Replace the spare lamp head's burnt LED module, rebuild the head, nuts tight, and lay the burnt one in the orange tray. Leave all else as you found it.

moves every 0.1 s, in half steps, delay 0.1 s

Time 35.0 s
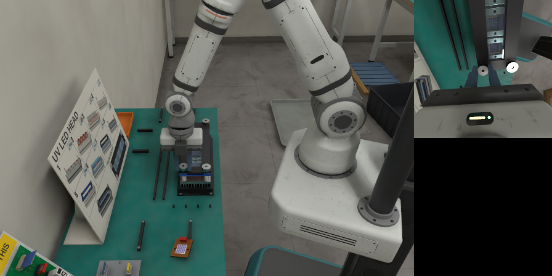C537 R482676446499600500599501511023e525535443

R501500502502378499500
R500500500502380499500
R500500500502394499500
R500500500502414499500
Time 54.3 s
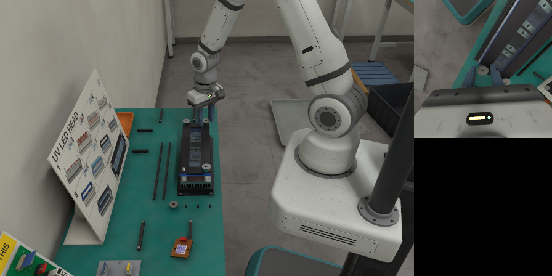C537 R498676503500600500414500449032e534537474

R500500500500622500500
R500498500500622500500
R500498500500622500500
R500500500500624500500
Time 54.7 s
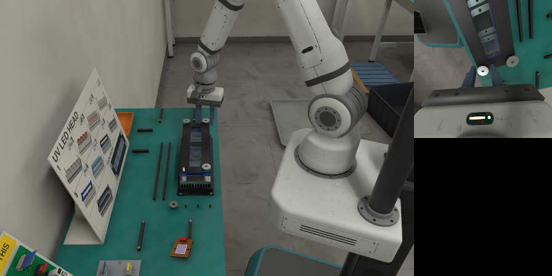C537 R498676503500600500403500525032e534537474

R500500500500624500500
R500500500501620502500
R500500500501606502500
R500500500500586500500
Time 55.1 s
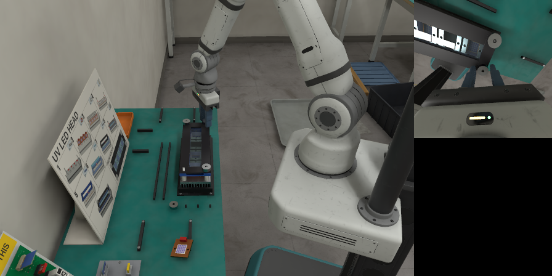C537 R498676503500600500468500595032e534537474

R500500500500550500500
hold
R502498499500502500500
hold
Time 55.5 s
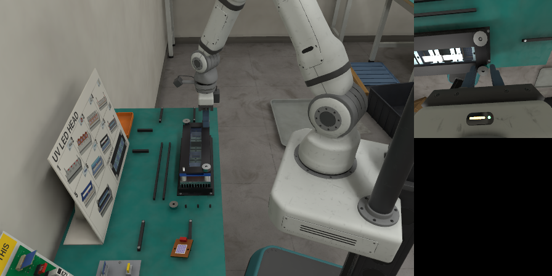C537 R498676503500600500498500600032e534537474

R500500500500496500468
R500500500500482500500
R500500500500464500500
R500500500500428500500
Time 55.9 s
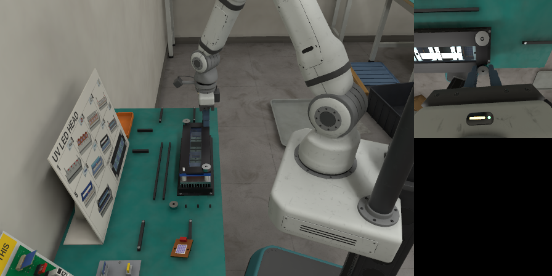C537 R498676503500600500489500599025e534537474

R500500500500396500500
R500500500500380500500
R500500500500378500500
R500500500500378500500
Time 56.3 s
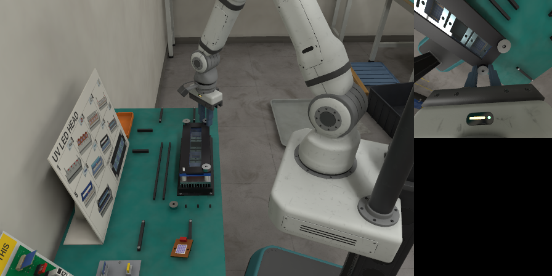C537 R498676503500600500425500566024e534537474

R500500500500378500500
R500500500500376500500
R500500500500376500500
R500500500500378500500
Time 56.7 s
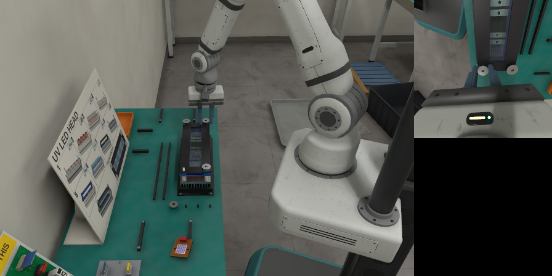C537 R498676503500600500400500493024e534537474

R500500500500378500500
R500500500499376498500
R500500500499376498500
R500500500500378500500
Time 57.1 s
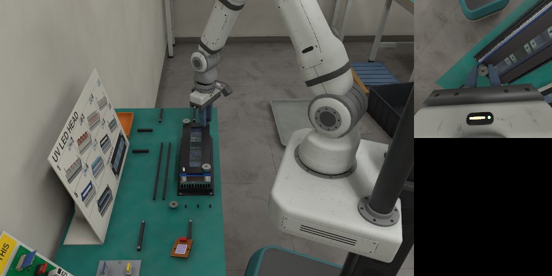C537 R498676503500600500453500412024e534537474

R500500500500378500500
R500500500500378500500
R500500500500376500500
R500500500500376500500
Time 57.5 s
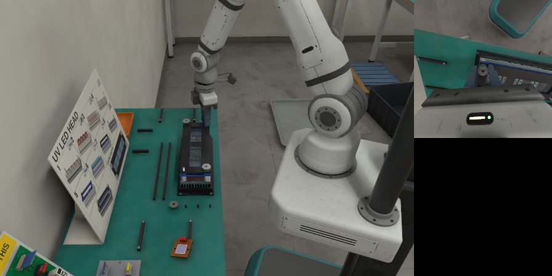C537 R498676503500600500539500408024e534537474

R500500500500378500500
R500500500500378500500
R500500500500376500500
R500500500500376500500
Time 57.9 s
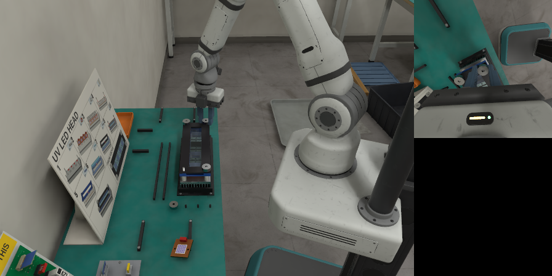C537 R498676503500600501596500473024e534537474

R500500500499380498500
R500500500499394498500
R500500500500414500500
R500500500500450500500
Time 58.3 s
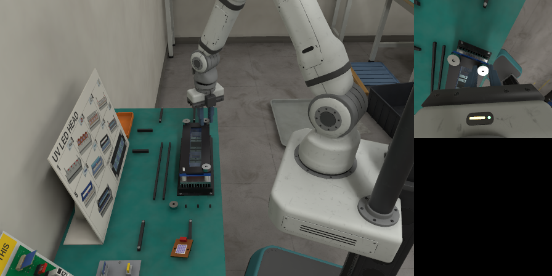C537 R498676503500600501585500552024e534537474

hold
hold
R500500500500500500500
R500500500500502500510
R500500500500516500508
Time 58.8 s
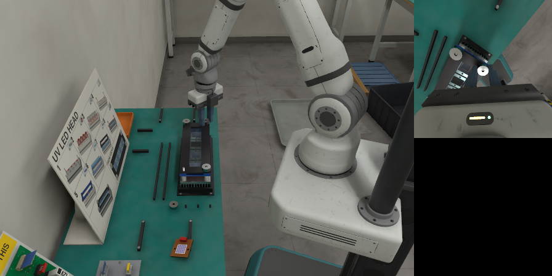C537 R498676503500600501577500564024e534537474

R500500500500538500500
R500500500500572500500
R500500500500604500500
R500498500500620500500
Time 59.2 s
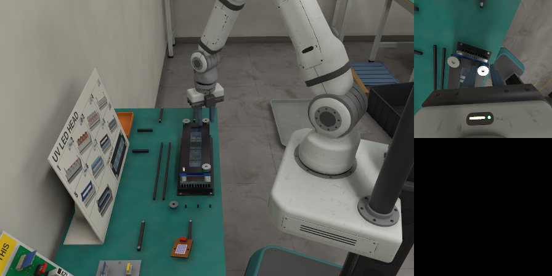C537 R498676503500600501595500530032e534537474

R500498500500622500500
R500500500500622500500
R500500500500622500500
R500500500500624500500
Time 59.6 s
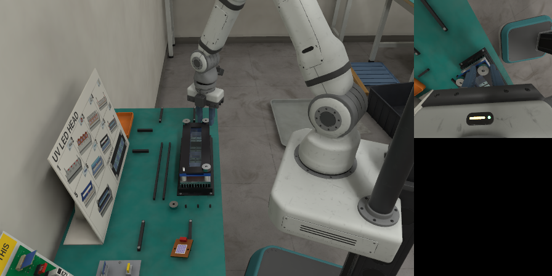C537 R498676503500600500589500454032e534537474

R502500499500624500500
R502500499500622500500
R500500500500622500500
R500500500500622500500
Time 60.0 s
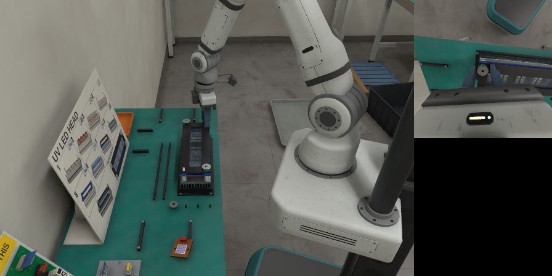C537 R498676503500600500509500400032e534537474

R500500500500622500500
R500498500500624500500
R500498500500624500500
R500500500500622500500
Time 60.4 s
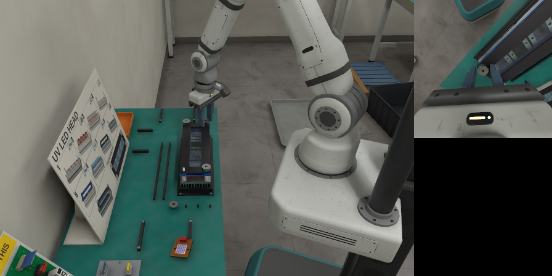C537 R498676503500600500427500432032e534537474

R500500500500622500500
R500500500500622500500
R500500500500622500500
R500500500500624500500
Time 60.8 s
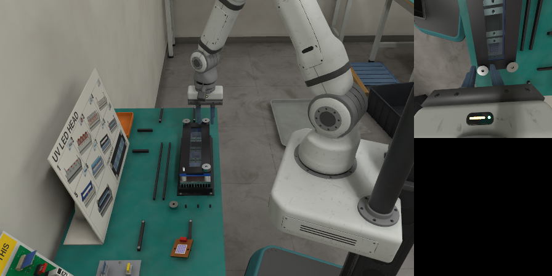C537 R498676503500600500401500514032e534537474

R501500502500624500500
R503500500500622500500
R502500499500620500500
R499498498500606500500
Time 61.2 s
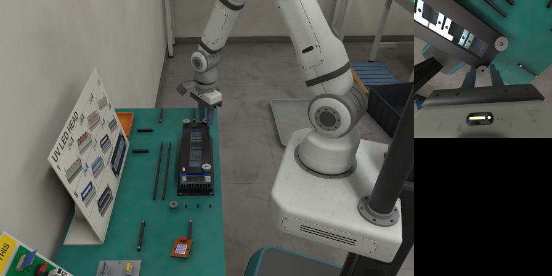C537 R498676503500600500449500586032e534537474

R500498500502586499500
R500500500502550499500
R500500500
hold
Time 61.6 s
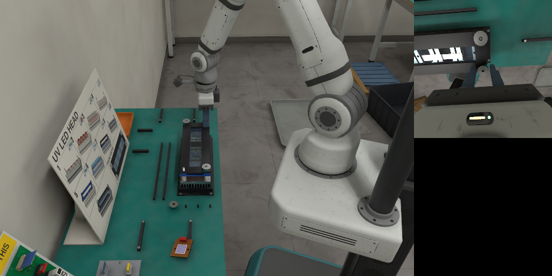C537 R498676503500600500498500600032e534537474

hold
R500500500500484500468
R500500500500462500500
R500500500498426501500
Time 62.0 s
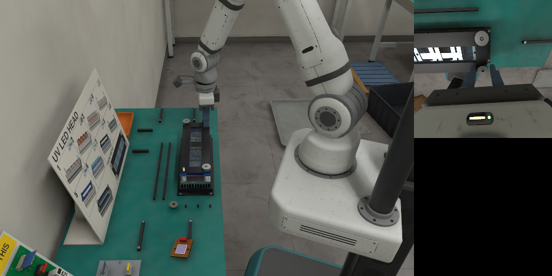C537 R498676503500600500494500600032e534537474

R500500500498396501500
R500500500500380500500
R500500500500378500500
R500500500500378500500
